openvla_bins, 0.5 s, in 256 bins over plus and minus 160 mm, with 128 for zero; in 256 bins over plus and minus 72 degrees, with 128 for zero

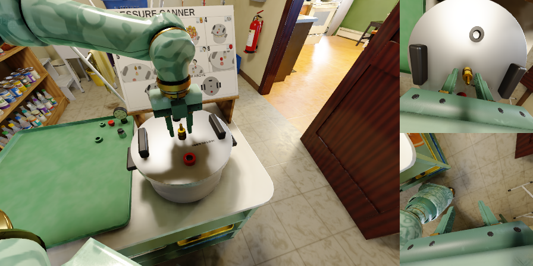R 437 170 223, 0 69 72, 100 -7 6, 54. L -53 -8 412, 0 70 72, 96 -20 19, 38. Base. Head 21 46. Camera 475, 0 -70 -72

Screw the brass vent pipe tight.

128 128 128 128 128 128 125 128 128 129 128 128 128 11 128 128 128 128 128
